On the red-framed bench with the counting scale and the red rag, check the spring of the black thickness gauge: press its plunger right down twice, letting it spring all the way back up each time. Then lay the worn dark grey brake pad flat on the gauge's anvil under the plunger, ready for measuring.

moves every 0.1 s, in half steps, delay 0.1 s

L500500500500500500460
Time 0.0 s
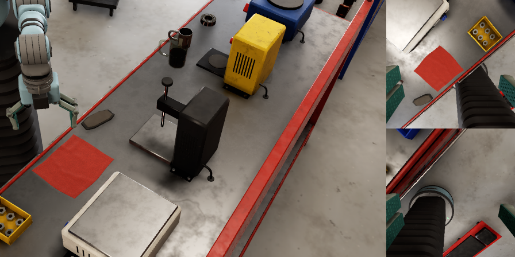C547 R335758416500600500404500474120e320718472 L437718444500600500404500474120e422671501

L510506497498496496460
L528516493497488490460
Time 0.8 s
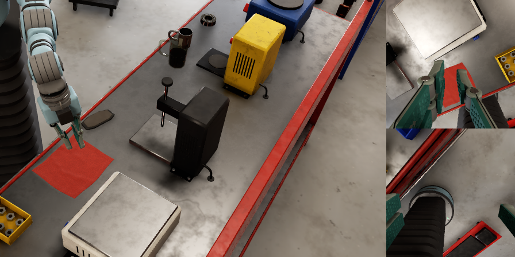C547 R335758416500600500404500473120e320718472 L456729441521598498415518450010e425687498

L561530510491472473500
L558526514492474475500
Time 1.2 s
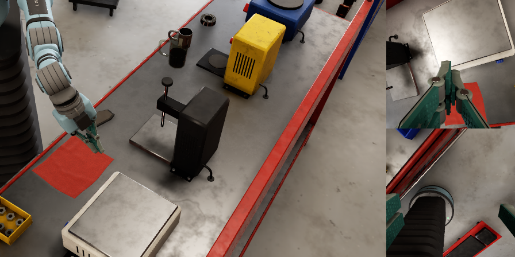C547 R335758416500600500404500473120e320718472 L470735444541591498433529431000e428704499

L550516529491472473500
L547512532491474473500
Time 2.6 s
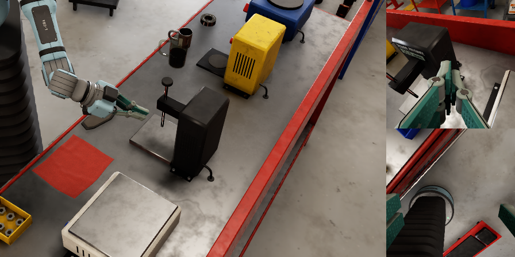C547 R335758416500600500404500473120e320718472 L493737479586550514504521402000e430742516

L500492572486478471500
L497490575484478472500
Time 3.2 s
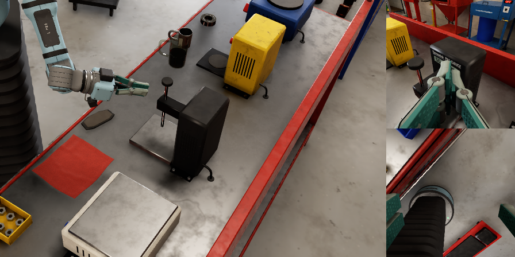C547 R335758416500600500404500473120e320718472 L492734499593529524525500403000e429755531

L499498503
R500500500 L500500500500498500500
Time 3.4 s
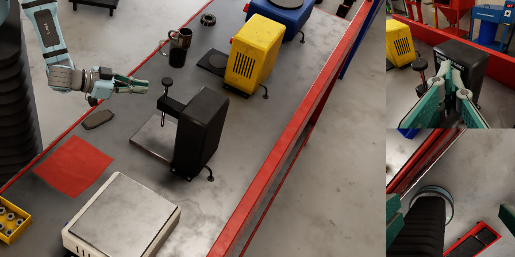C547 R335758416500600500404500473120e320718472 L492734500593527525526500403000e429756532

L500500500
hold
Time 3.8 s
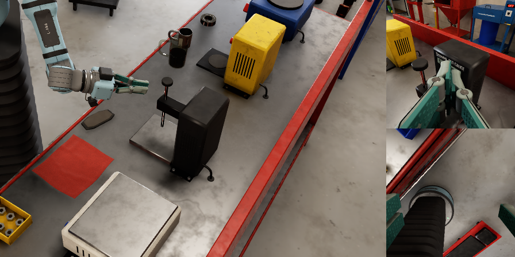C547 R335758416500600500404500473120e320718472 L493734501593528525526500403000e429756531

L533498544502498495500
L544500558502498495500
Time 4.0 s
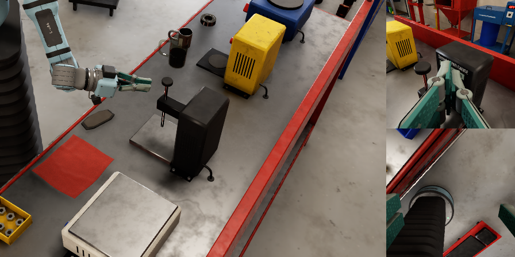C547 R335758416500600500404500473120e320718472 L495734504593526526527500404000e431756534

L550502565501496493500
L552504566503496492500
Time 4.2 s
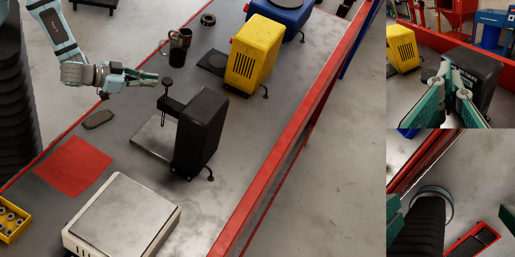C547 R335758416500600500404500473120e320718472 L501734511594524526527500404000e438756541

L542510553504496494500
L525516537
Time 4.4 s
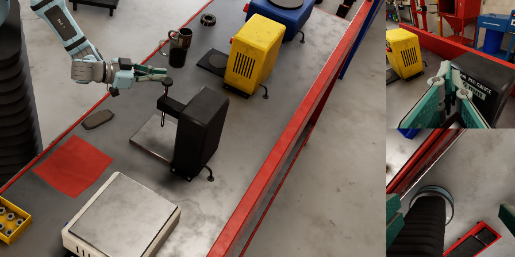C547 R335758416500600500404500473120e320718472 L506734517594520528528500404000e445755550

L512522521
L503526505500498500500
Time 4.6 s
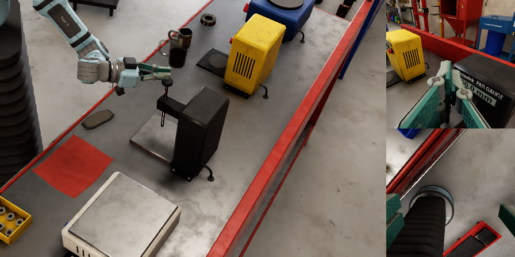C547 R335757416500600500404500473120e320718472 L509737521594519529529500404000e449753556

L500534500
L499542498500500500500
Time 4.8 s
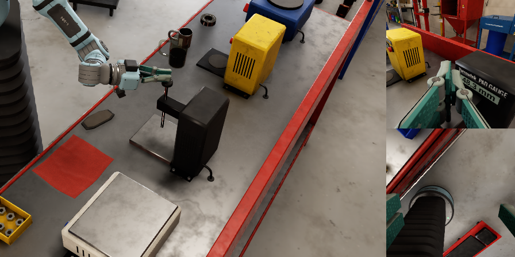C547 R335758416500600500404500473120e320718472 L509740521594519529530500405000e449754558

L498544501
L499542503
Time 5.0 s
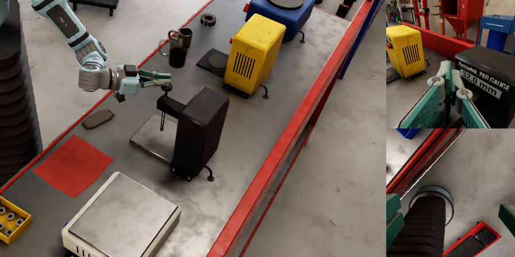C547 R335758416500600500404500473120e320718472 L509745521594518529530500405000e446756560

L500536500
L500526500
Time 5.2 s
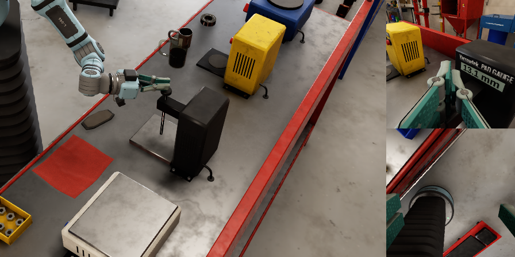C547 R335758416500600500404500473120e320718472 L509749521594518529530500405000e445757560

L500518500
hold
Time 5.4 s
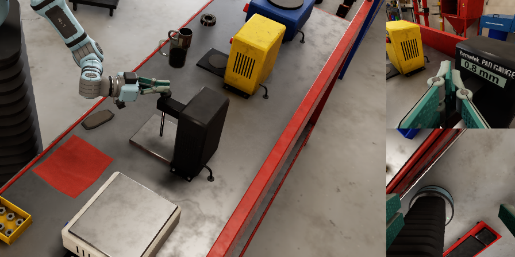C547 R335758416500600500404500473120e320718472 L509750521594518529530500404000e444757561

hold
hold
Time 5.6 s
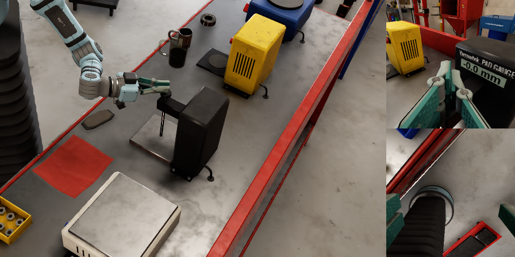C547 R335758416501600500404500473120e320718472 L509751521594517529529500404000e444758561

L500490500
L500470500
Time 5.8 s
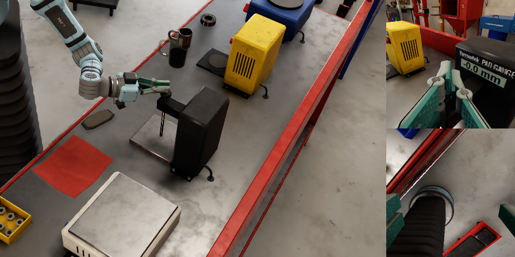C547 R335758416500600500404500473120e320718472 L509750521594518529529500404000e444758561

L500450500
L500442500
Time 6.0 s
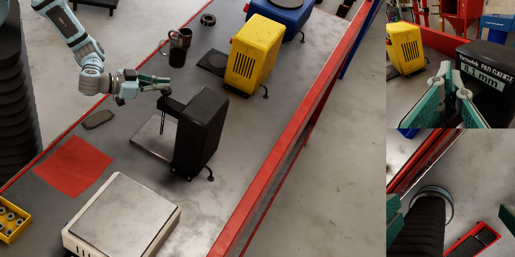C547 R335758416500600500404500473120e320718472 L509746521594519529529500404000e445757560

L500446500
L500458500
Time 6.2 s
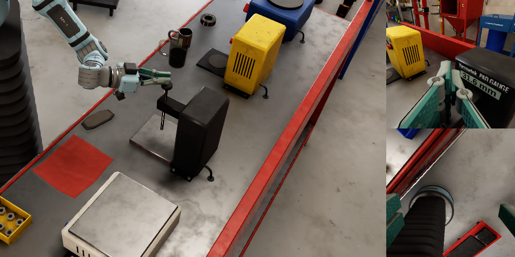C547 R335758416500600500404500473120e320718472 L509740521594519529529500404000e448755559

L501474502
L503488501
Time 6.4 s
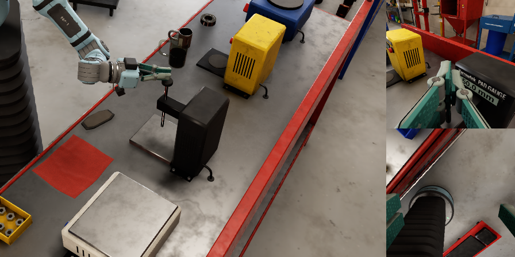C547 R335758416500600500404500473120e320718472 L509736521594519529529500404000e450753558

hold
L500504500
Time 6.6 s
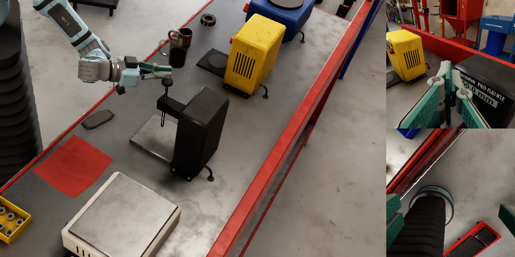C547 R335758416500600500404500473120e320718472 L509736521594519529529500404000e450752558

L498516501
L498528501
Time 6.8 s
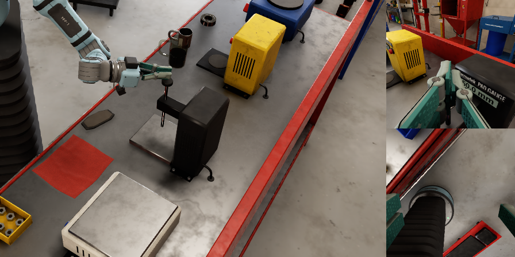C547 R335758416500600500404500473120e320718472 L509737521594519529530500405000e450753558

L500538500
L500546500
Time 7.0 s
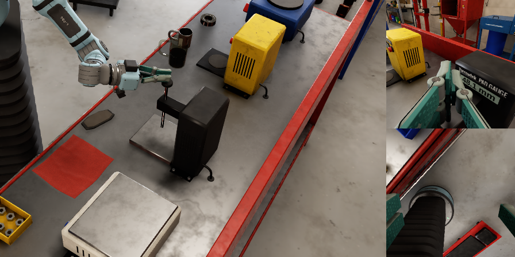C547 R335758416500600500404500473120e320718472 L509740521594519529530500404000e449754558

L498546501
L498542501
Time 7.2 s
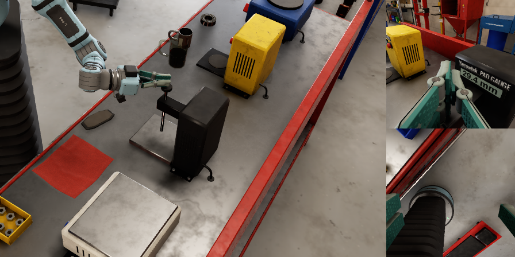C547 R335758416500600500404500473120e320718472 L509745521594518529530500405000e447755560

L500534500
L500522500
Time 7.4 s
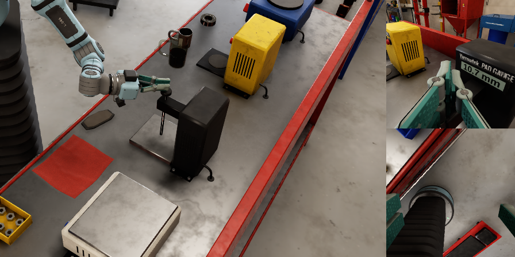C547 R335758416500600500404500473120e320718472 L509749521594518529530500405000e445757561

L500512500
hold
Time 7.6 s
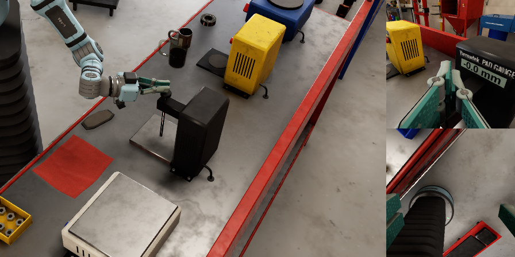C547 R335758416500600500404500473120e320718472 L509750521594518529530500404000e444757561

hold
L500490500
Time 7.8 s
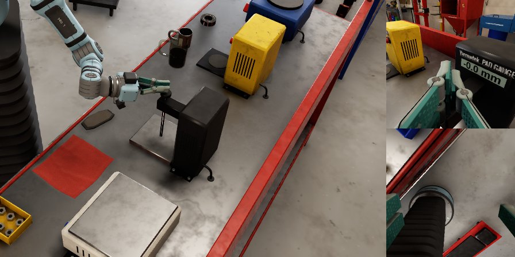C547 R335758416500600500404500473120e320718472 L509751521594518529529500404000e444757561

L500470500
L500450500
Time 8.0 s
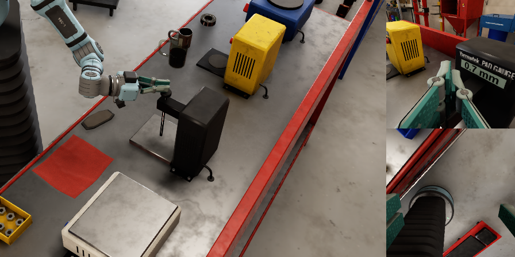C547 R335758416500600500404500473120e320718472 L509749521594519529530500404000e445757561

L500440500
L500444500
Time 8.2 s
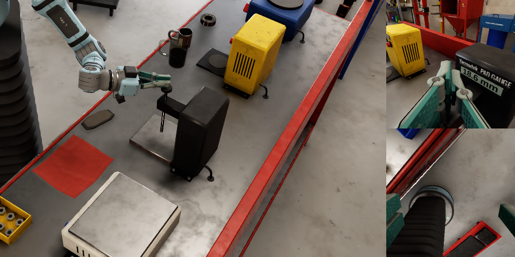C547 R335758416500600500404500473120e320718472 L509743521594519529529500404000e447756560

L497454499
L478472500507502501500
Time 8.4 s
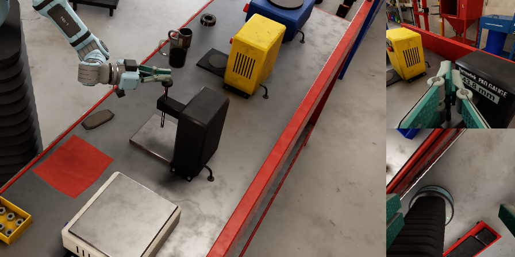C547 R335758416500600500404500473120e320718472 L509738521594519529529500404000e449754558

L453486501515506504540
L429506506521506507540
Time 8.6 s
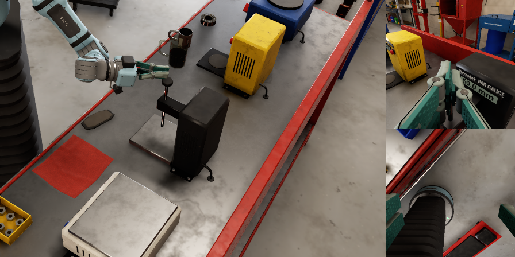C547 R335758416500600500404500473120e320718472 L505735521594520528528504404000e449753557

L414524511522502514540
L416538515517498516540
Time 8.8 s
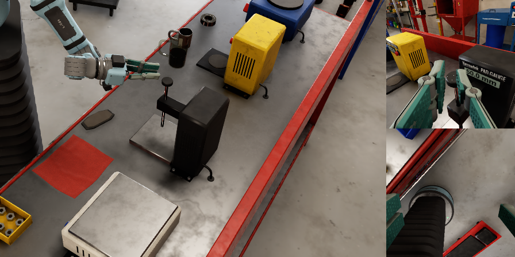C547 R335758416500600500404500473120e320718472 L497737522594521527525513404025e443758556

L419554518512498521540
L428564518509496522526
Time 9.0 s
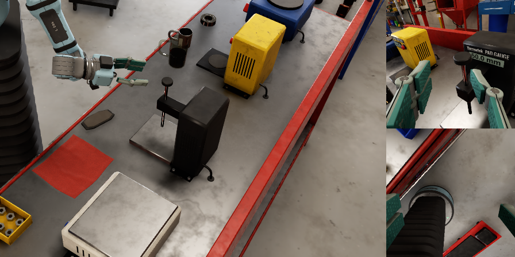C547 R335758416500600500404500473120e320718472 L488741523592526528524519405060e434762554

L431570518505494524500
L436574516503492523500
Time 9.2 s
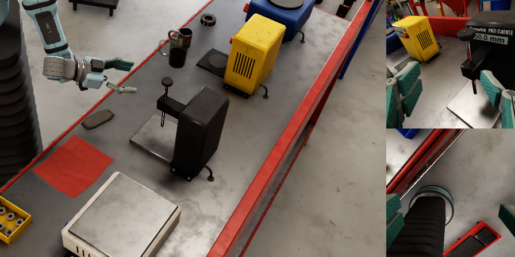C547 R335758416500600500404500473120e320718472 L480748525590533530523524406080e424766555

L438578515498492523500
L442580513495492522500
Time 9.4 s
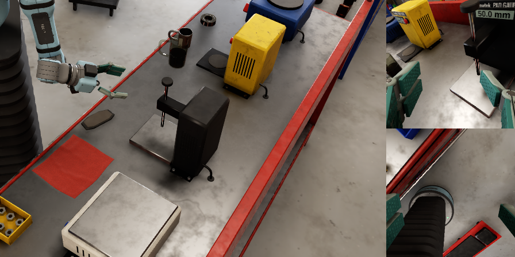C547 R335758416500600500404500473120e320718472 L473757527586540532523526406080e415768556

L444582512493490521500
L447582510489490519500
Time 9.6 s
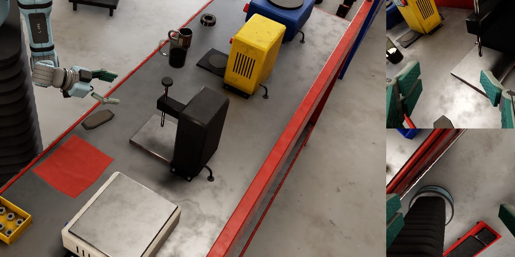C547 R335758416500600500404500473120e320718472 L467765528582547534524526406080e408769558

L452584511487488520500
L453588512485486519500
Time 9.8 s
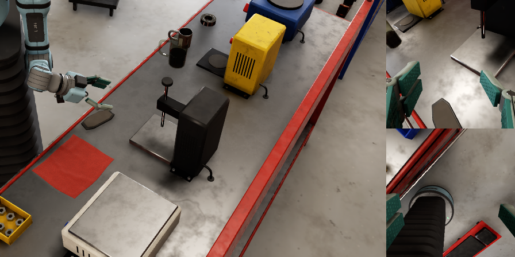C547 R335758416500600500404500473120e320718472 L460777530576555535527523406080e401770562

L458586514484484517500
L461586519484480517500
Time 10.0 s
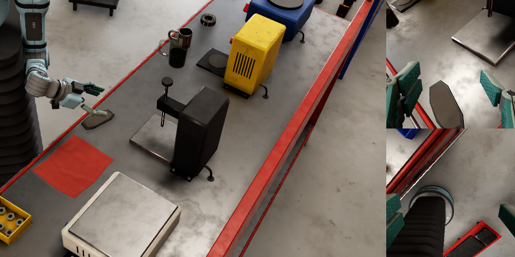C547 R335758416500600500404500473120e320718472 L455787531570561536531519407080e398770565

L464582522483478515500
L469570522486480512500
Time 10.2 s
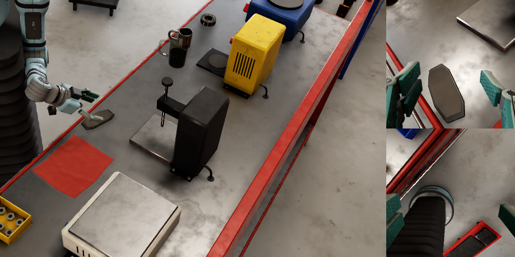C547 R335758416500600500404500473120e320718472 L452794533566565538537516408080e398770566

L478550518489484510500
L489526510493492508500
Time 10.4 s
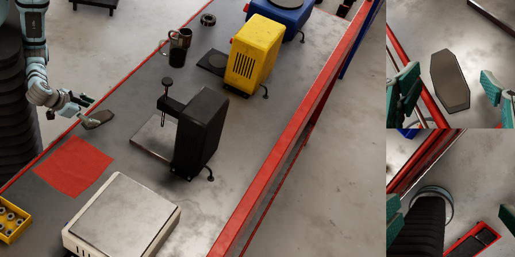C547 R335758416500600500404500473120e320718472 L449801535561569539543513411080e397770569

hold
hold
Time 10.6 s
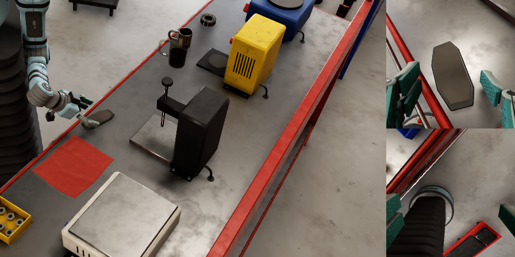C547 R335758416500600500404500473120e320718472 L449803536558571539545513411080e398770570

hold
L513504505502496499500
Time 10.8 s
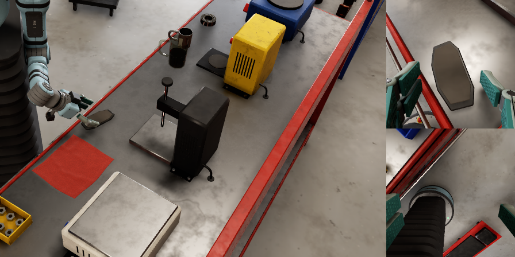C547 R335758416500600500404500473120e320718472 L449803536558571539544513411080e398770571

L525510510501492497500
L531520514501488497500
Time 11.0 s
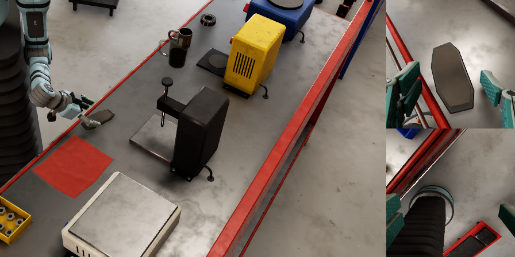C547 R335758416500600500404500473120e320718472 L450804537558570541546513412080e400770570

L528524511503488496500
L516520505
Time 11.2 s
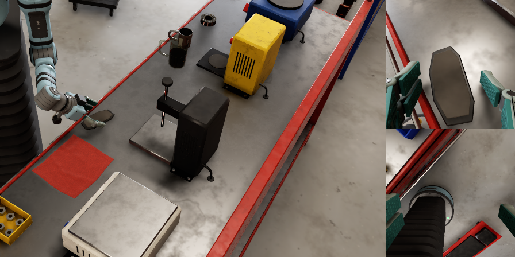C547 R335758416500600500404500473120e320718472 L454806538557569544551513415080e405770571

L503514501500496500500
hold
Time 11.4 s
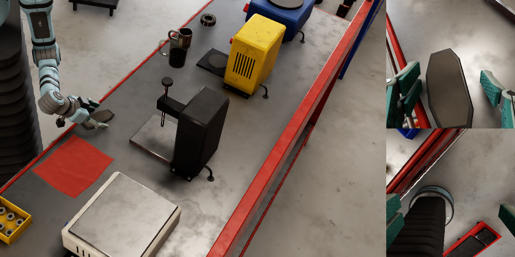C547 R335758416500600500404500473120e320718472 L455808539556569546553513416080e407770570

hold
L500500500500502500460
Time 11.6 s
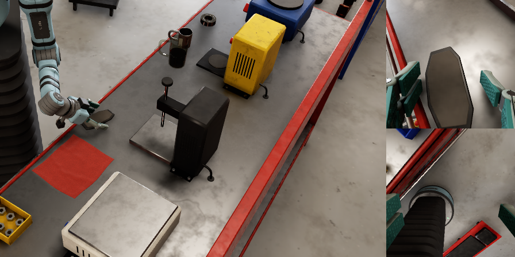C547 R335758416500600500404500473120e320718472 L455809538556569546553513416080e407770570

L501500502500500500460
L501500502500500500460
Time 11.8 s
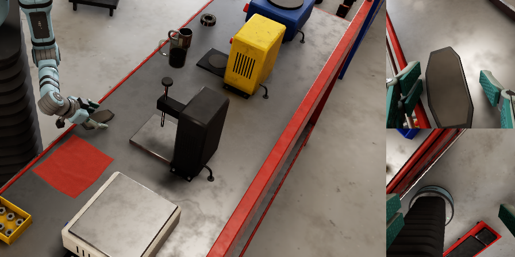C547 R335758416500600500404500473120e320718472 L455809538556569546553513416074e407770570

L500500500500500500471
hold
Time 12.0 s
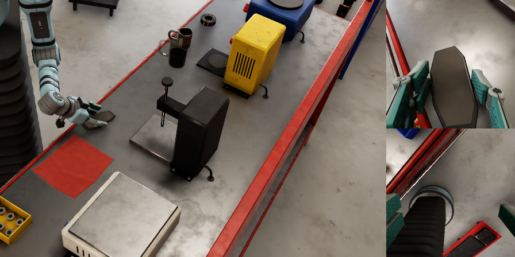C547 R335758416500600500404500473120e320718472 L455809539556569547553513416058e407770570

hold
L502500499
L502494499500504500500
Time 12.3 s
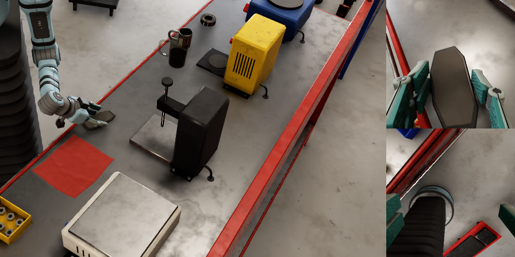C547 R335758416500600500404500473120e320718472 L455809539556569547553513416057e407770570

L504486498500508500500
L513472496500514500500
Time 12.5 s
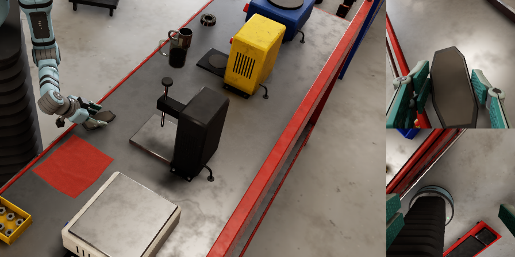C547 R335758416500600500404500473120e320718472 L455808538557569545551513415057e407770570

L521464494499518498500
L515472495499514498500
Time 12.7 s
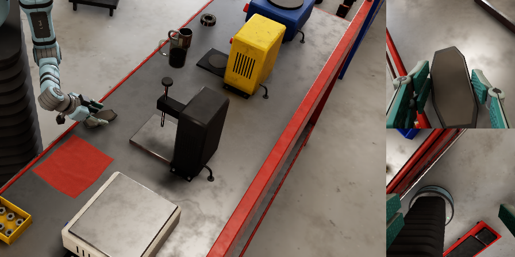C547 R335758416500600500404500473120e320718472 L457805538559569541546513412057e407770571

hold
hold
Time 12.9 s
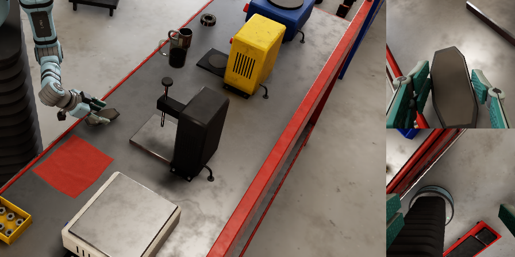C547 R335757416500600500404500473120e320718472 L458802537561569538542513410057e408770573

hold
L523496493502510499500
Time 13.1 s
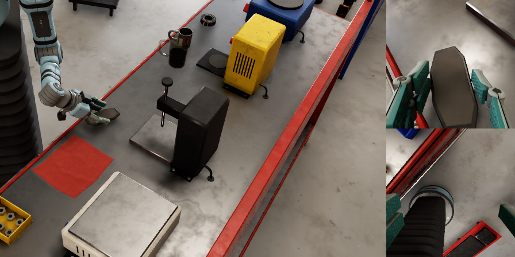C547 R335758416500600500404500473120e320718472 L458802537561569539542513410057e408770573

L549492487500522500500
L567492482500532500500
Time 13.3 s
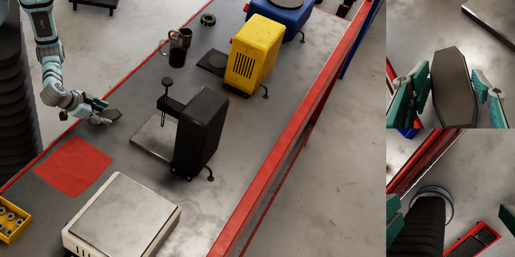C547 R335758416500600500404500473120e320718472 L463802536564569534535513407057e413769574

L575492481500536500500
L580492481500540500500
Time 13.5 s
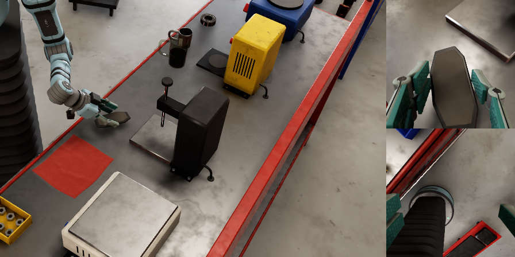C547 R335758416500600500404500473120e320718472 L469801534567569528526514404057e417769576

L579492479498540501500
L576494478500538500500
